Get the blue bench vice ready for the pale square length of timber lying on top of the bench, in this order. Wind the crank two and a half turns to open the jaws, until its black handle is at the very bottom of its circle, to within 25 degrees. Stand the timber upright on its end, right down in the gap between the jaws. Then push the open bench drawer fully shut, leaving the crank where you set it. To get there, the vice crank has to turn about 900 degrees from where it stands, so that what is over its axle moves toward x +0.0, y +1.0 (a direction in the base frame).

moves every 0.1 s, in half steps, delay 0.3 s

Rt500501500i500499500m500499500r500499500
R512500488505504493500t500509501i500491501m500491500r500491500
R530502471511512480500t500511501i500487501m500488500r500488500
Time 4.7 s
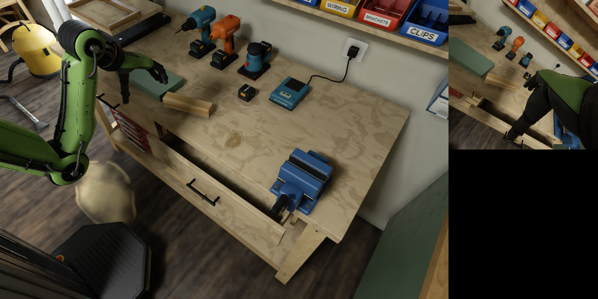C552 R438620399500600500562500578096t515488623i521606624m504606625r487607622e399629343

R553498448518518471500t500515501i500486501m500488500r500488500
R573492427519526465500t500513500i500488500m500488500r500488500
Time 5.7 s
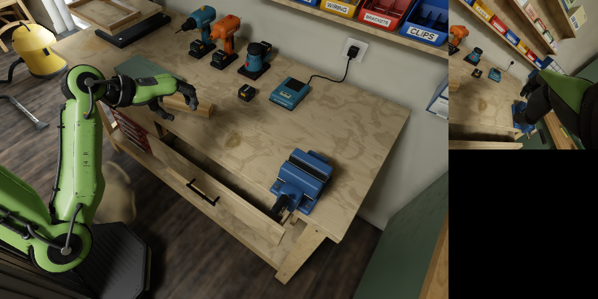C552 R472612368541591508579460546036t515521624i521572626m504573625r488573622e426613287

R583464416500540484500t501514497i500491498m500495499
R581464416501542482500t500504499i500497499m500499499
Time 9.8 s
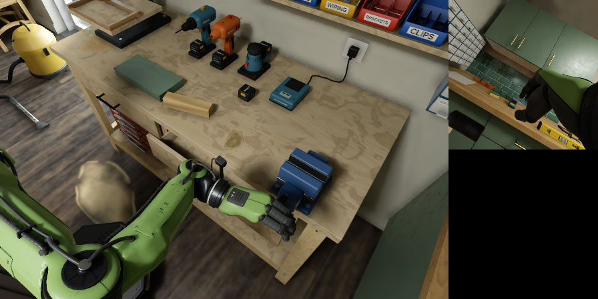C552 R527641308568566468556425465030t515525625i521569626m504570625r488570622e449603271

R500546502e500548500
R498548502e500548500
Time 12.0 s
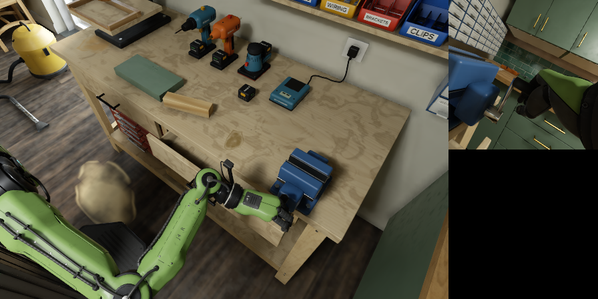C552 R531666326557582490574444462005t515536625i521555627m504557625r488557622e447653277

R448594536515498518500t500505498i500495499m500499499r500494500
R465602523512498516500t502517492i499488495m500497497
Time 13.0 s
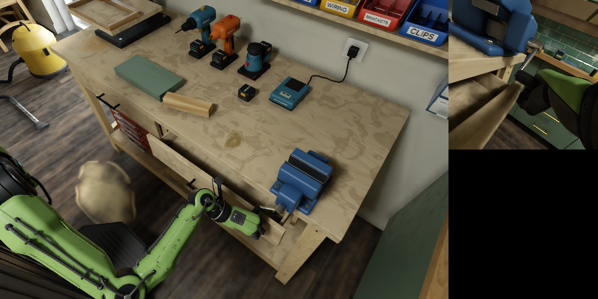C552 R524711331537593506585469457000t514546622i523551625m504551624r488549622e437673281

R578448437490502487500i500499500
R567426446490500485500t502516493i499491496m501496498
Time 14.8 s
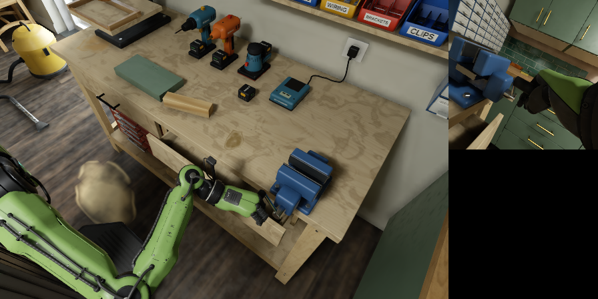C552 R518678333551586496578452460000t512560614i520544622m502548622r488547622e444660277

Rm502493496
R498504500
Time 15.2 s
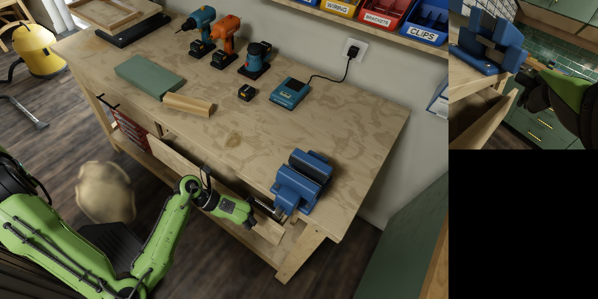C552 R514693335542591502583463458000t513561614i521543622m502548622r488547622e439668279

Rt503501502i501494496m502499500
R498496498t502493505i502497497m501500500
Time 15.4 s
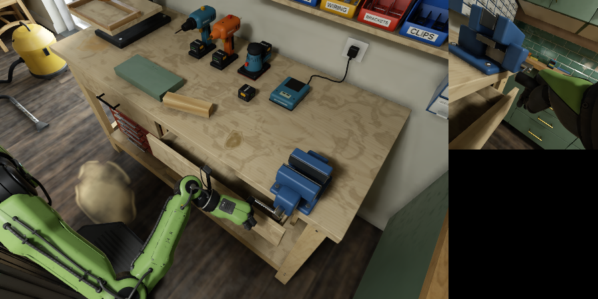C552 R514693335542591502583463458000t513561614i521544622m502548622r488547622e439669279

Rt500485509i502503500m501502501
R497496496t498481509i499507501m500503501
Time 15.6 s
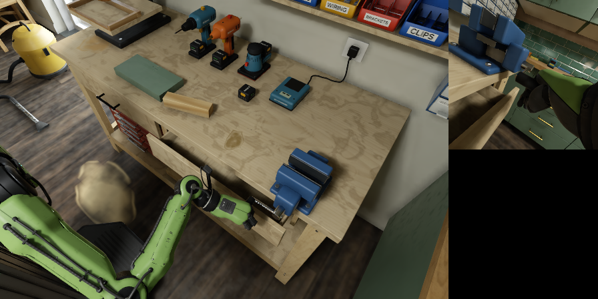C552 R514693336541591503583464457000t513561615i521545622m503550624r488547622e439669280

R497502496i500505501
R499522492500500502500t498482507
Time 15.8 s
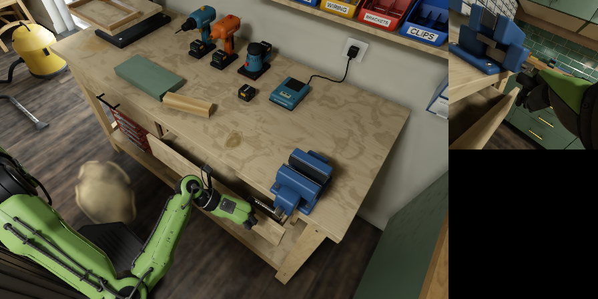C552 R514693336541591503583464457000t515560617i524545621m503550624r488547622e439669280

R504548487503500504500t497482507i501502501
R521572475503500506500t497483506i501502501
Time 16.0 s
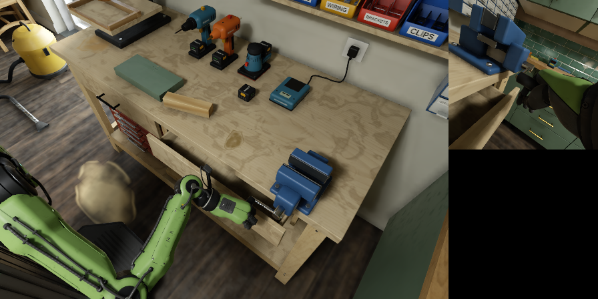C552 R514694336541591503583464458000t514560618i523548622m503551624r488547622e439669279

R539580460503500504500
R559568445500500500500t496483506i502502502
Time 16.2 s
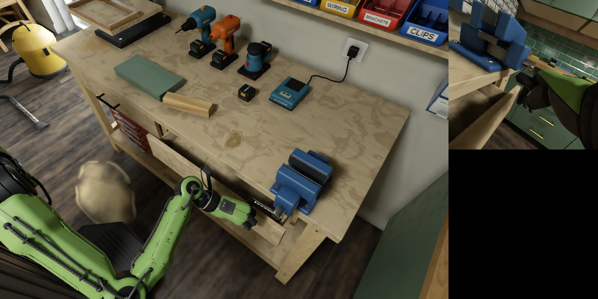C552 R514698336540592504583466457000t515559619i523548622m503551624r488547622e438670279

R573542433497500496500t496483506r500504500
R580508426495502491500r500499500
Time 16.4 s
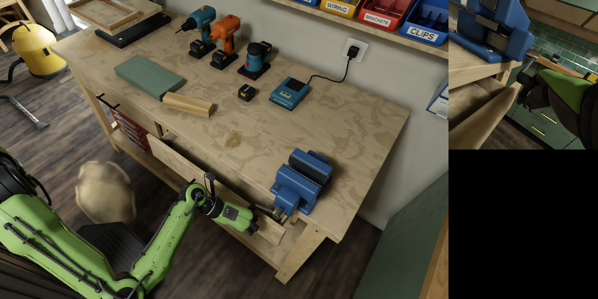C552 R517706333538592505584468457000t515559619i524548622m503551624r488547622e436672279

R583482428492502489500t495484505r500499500
R578458435492502487500i501502501
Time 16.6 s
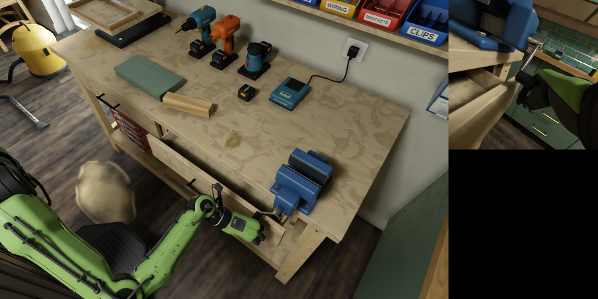C552 R524711326539592504584466457000t515558619i525548623m504551624r488548622e437671277

R571440444490502487500t495486504
R560422453490500485500i502502501
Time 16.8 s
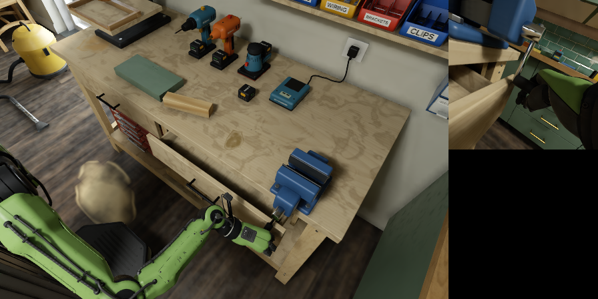C552 R533710319542591501582462458000t515556620i525548623m504550624r487548622e439667276

R548410465490500483500t494486504
R527400478488502484500
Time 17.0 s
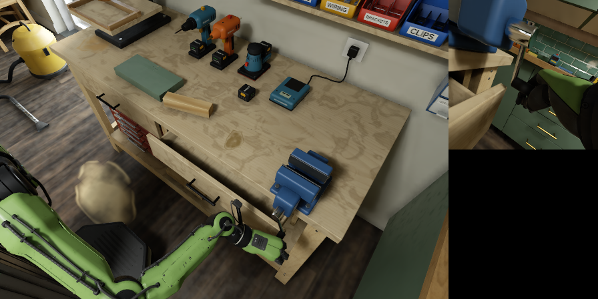C552 R540704312547588498580457458000t515556619i525548623m504550623r488547622e441663276

R509394493488502484500m499504502
R491392507486504484500
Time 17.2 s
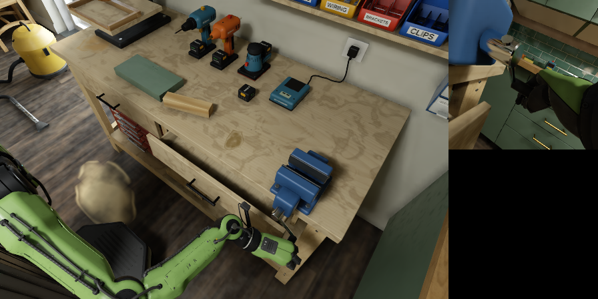C552 R546695308552585494577450460000t515555619i526548623m504549623r488547622e443657274

R475398520486504484500
R455412537488506488500i501502501
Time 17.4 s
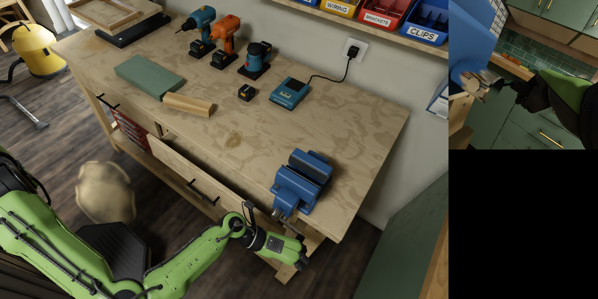C552 R547684306557581490574444462000t515554620i526548623m504549623r488547622e445650272

R438432549493506493500t495490503
R424460559
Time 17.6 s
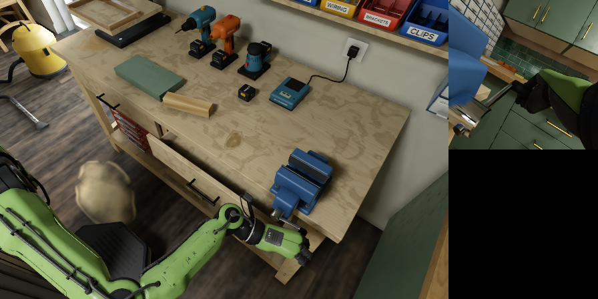C552 R545674307562577485569437464000t515551620i526549623m503549623r488547622e446642270

R414490567505498505500t499512494i497490496m500498499e497532506
R415526569510494513500t504531482i494478490m501491495e491552509
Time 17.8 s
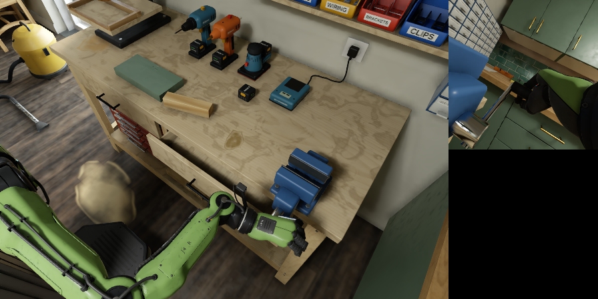C552 R539666312564574481566434465000t514547622i527552625m503551624r488547622e447638270

R422550562513494518500t507536476i492474488m502488493e486564512
R432572550515494520500t506528480i497481490
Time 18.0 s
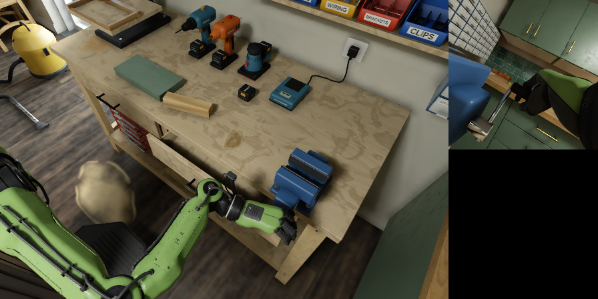C552 R531664318564575482567435464000t511544622i530554625m503553625r488547622e447641271

R443584542517496522500t508525482i502480489
R456596532515496522500t508525483
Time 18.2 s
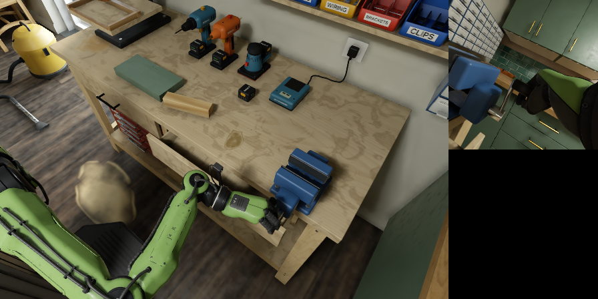C552 R523668325560579487571440463000t511554618i519546623m501554625r488547622e446647272

R467602523515496520500t508525483i501482490
R483606508513498518500i501482490
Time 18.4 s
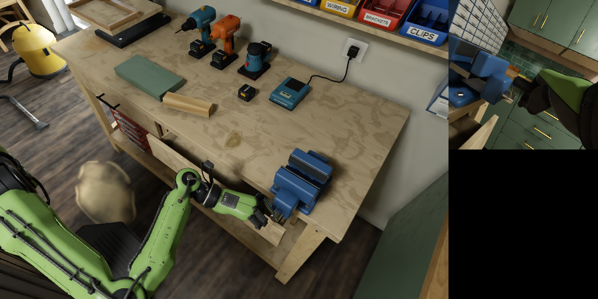C552 R517677329554584493576448460000t511554618i519545622m501554625r488547622e444655273

R501606494510498515500t506519488i502486494m504489495
R523602477508500511500t504512492i501490496m503492496
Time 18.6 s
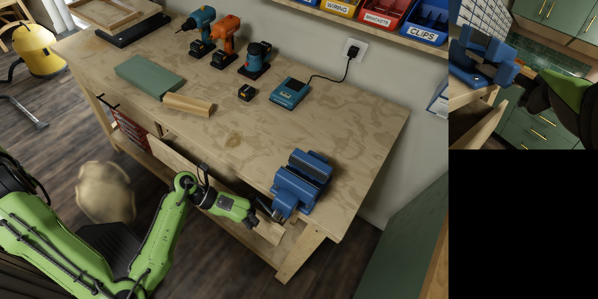C552 R513687332547588498580456459000t511554618i519544622m501554625r488547622e441662275

R543590460505500507500t502505496i504495499m503494498
R561562445500500500500t502498500i506500500m503493497r500504500
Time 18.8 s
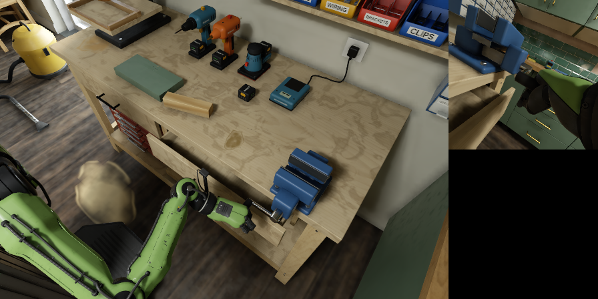C552 R513698332542591502583463458000t511554618i519545623m501554625r488547622e438667275

R570536438497500496500t502491502i507505502m502495498
R561512445495502495500t499492502i502506502r500499500
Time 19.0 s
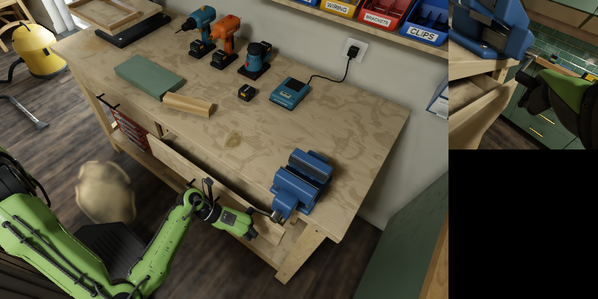C552 R517707329539592504584466457000t509552618i518544623m502557627r488547622e436669275

R543500464
R522498483500500498500r500497500
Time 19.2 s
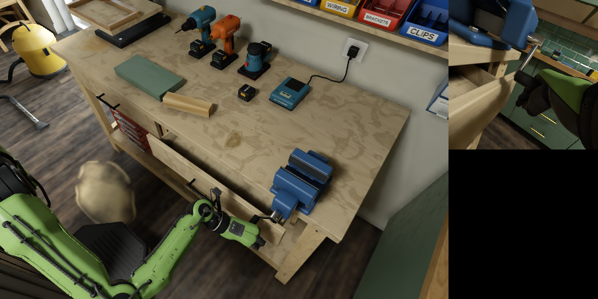C552 R524711323540591503583464457000t512550618i524544623m503555626r488549622e437667274

Rt500508497i499496498m500496498
Rt503524489i496485494m501492496
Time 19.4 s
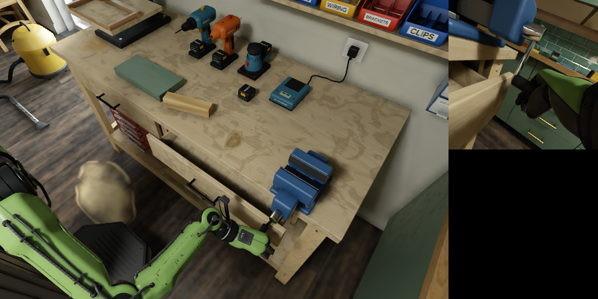C552 R528711319542591501582463457000t511544620i525549625m504553625r487548622e437666274

R502504500t505536478i496479489m501488493
Rt504526485i499484492m501490495
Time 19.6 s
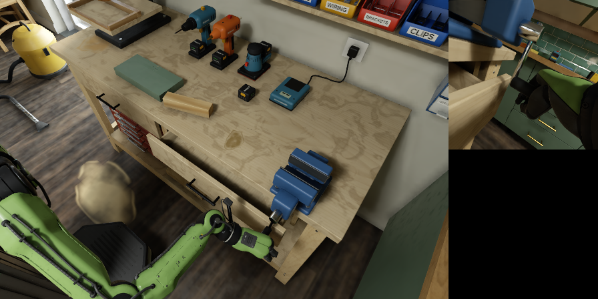C552 R529711318543590501582462458000t511544620i525549625m504553625r487547622e438665273

Rt505518491i503489496m501492496
Rt503508496i504501501m502493497
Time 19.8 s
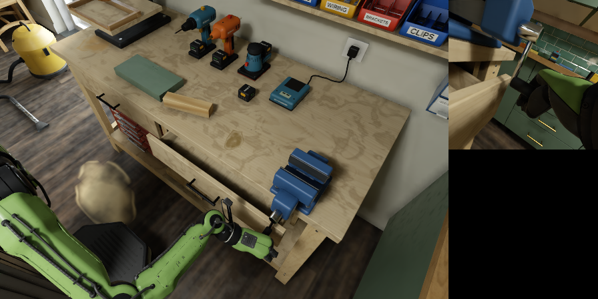C552 R529711318543590501582462458000t508548619i518545623m503554625r487547622e438665273

R500502500500500500500t502504498i504504502m501495497r500501500
R487494496498500498500t501489503i505514506m500507501r498514503
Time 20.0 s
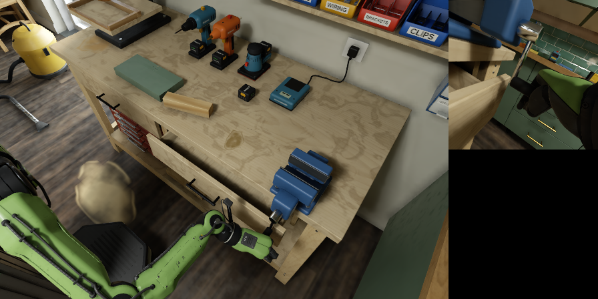C552 R529711317543590501582462458000t508550618i519539621m502555626r487547622e438665273

R474488489497500496500t498465505i504538507m500526502r498533503
R471494478497500496500t499454504i504550504m500538500r498540501
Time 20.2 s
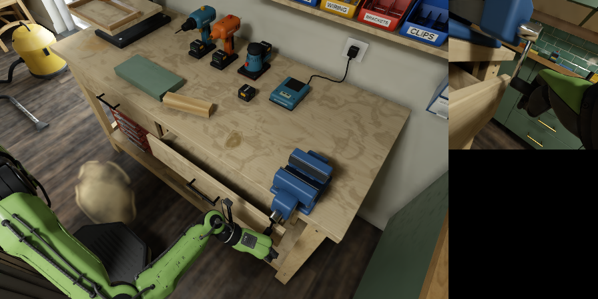C552 R529710317543590501582461458000t509550618i521541622m502555626r487547622e438665273

R471502466495502495500t501458502i500540500m501528500r500533497
R476506459495502495500t503475499i499523498m502518498r502518497
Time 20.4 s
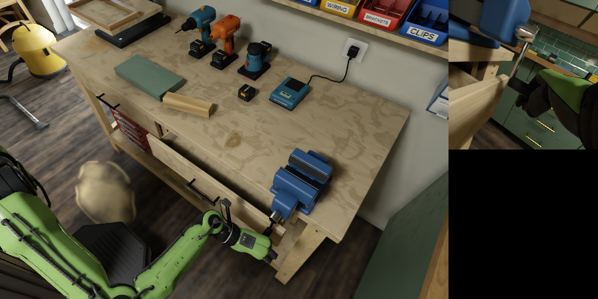C552 R527709316544590500581460458005t509540621i525555627m502563627r486560625e438661270

R478506457495502495500t503490500i497516497r502510498
R476504459495502495500t503497500i498511497
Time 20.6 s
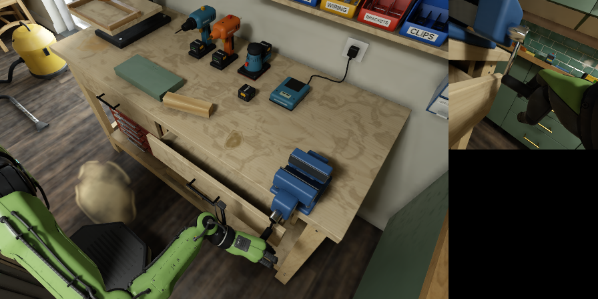C552 R524709312546589498580457458063t509508624i526584629m502589627r485586624e438655266

R468494472493502493500m500501499
R449474497482502490500t502500500i499504498
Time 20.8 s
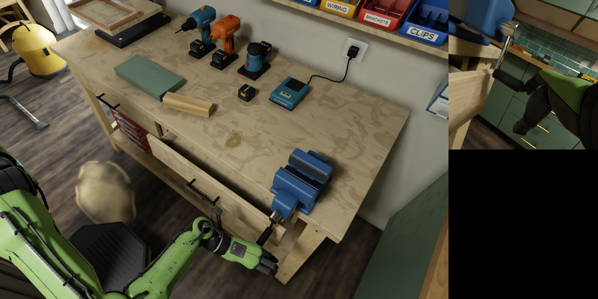C552 R522709307548588497579455458079t511498623i524590628m504594626r487593622e440647264

R433452526476500489500i499504498
R433436558475492495500t501500501i499504498
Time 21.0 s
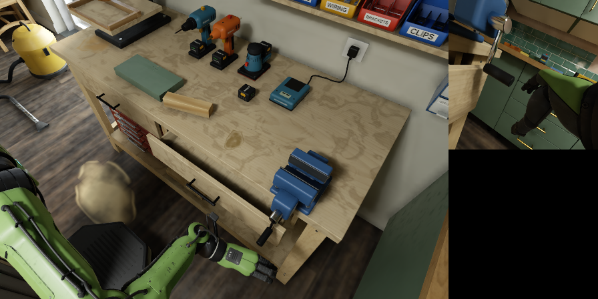C552 R519709304550586495578452459083t512498623i522595627m504596626r487596622e443638264

R441430581478484503500i500504498
R451432594483476510500t501500501i500504498
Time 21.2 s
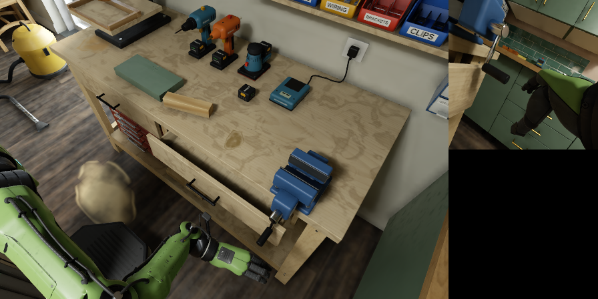C552 R512704306554583488576446463082t513498623i522595627m504595625r487596622e446631267

R460438601486470514500i500504498
R466444604490464514500i500504498
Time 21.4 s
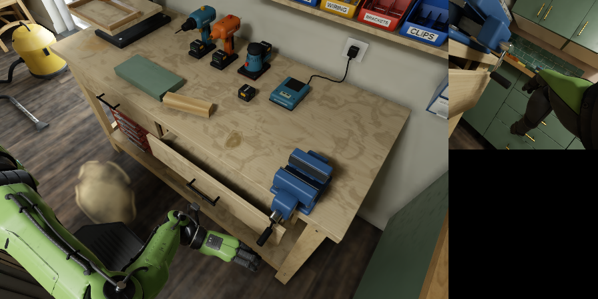C552 R506697314554582484578443472083t514498624i521595627m504595625r487596622e447631268

R470450603491460511500i500504498
R472454603493460509500i500504498
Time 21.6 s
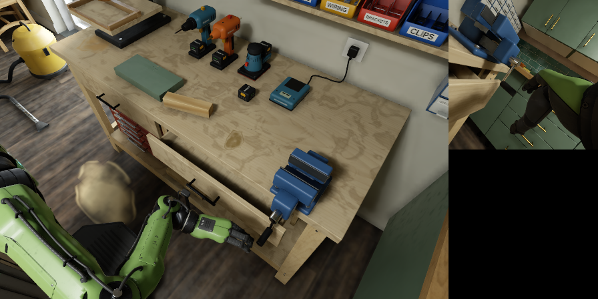C552 R501690324552584485583446483082t514498624i521595627m504595625r487596622e445637266

R472458603495460505500i500504498
R474460605496460503500i500504498
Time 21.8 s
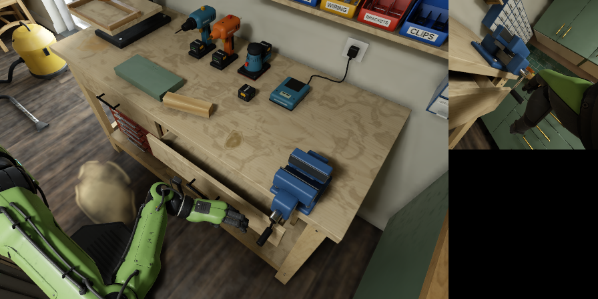C552 R498685335550586489586450497082t514498624i521595627m504595625r487596622e442647267

R474462605494462501500i500504498
R473464609494462501500i500504498
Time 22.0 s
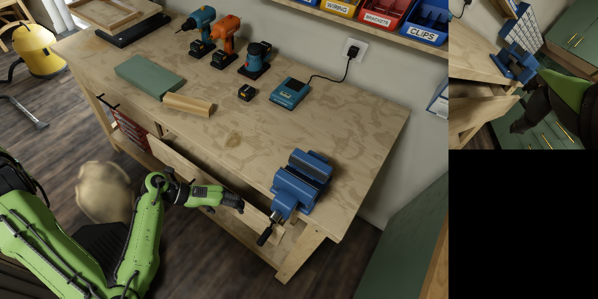C552 R495681345548587494587452510082t514498624i521595627m504595625r487596622e440660272

R472464613492462501500i500504498
R470464617490460499500i500504498
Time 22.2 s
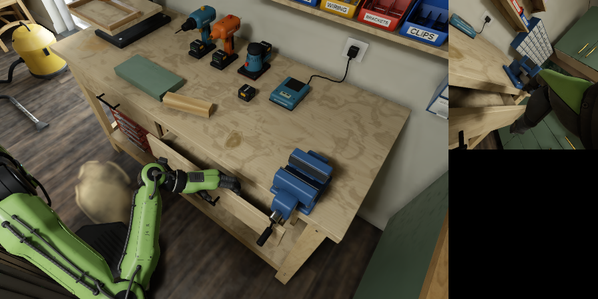C552 R492677356548588499585453523082t514498624i521594627m504595625r487596622e438672281

R470466619488460500500i501505498
R470468619488460500500i501505498
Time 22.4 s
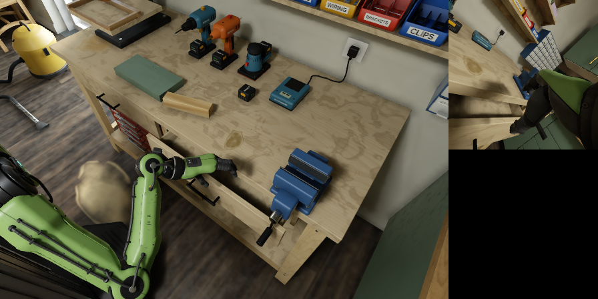C552 R489674368548588503582455535082t514498624i521594627m504595625r487596622e436682296

R469468622488460502500i501505498
R467468622486460502500i500504498
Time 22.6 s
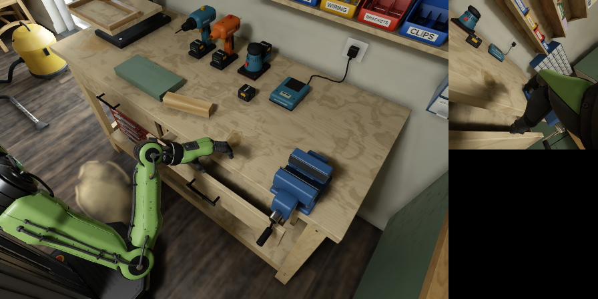C552 R486670380547588506576457549082t514498624i521594627m504595625r487596622e433688313

R467468622484460502500i500504498
R467470622484460502500i500504498
